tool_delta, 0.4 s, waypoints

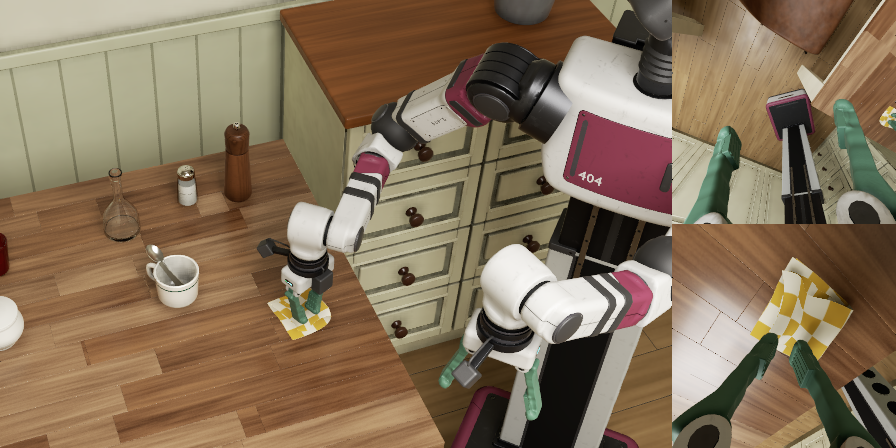R 19 1490 1287, 1 100 0, 69 -1 72, 15. L 251 1145 862, 0 100 0, -92 0 40, 100. Camera 1532, 3 70 71, 100 -5 0

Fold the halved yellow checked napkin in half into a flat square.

R498501512500500514500 L500500500
